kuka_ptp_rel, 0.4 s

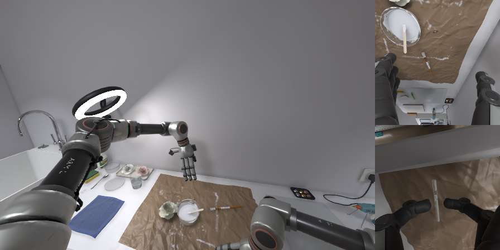R joints 82 22 -99 99 -98 74 159, 451 -26 30, -1 9 -100, -16 98 9, 18, tips 0 -19 129, 23 103 129, 0 17 131, -23 103 129. L joints 113 44 -125 73 -54 65 33, 660 278 213, 11 -29 -95, 96 27 3, 126, tips 0 76 145, 23 -74 147, 0 -74 147, -23 -74 147. Torso joints 617. Base. Camera 133 42 642, 85 43 -31, 45 -89 0

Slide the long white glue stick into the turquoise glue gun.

R: PTP_REL {A1 -2.46, A2 -0.33, A3 -1.11, A4 -1.51, A5 -2.11, A6 -1.97, A7 -0.83}
R: GRIP(18.2)
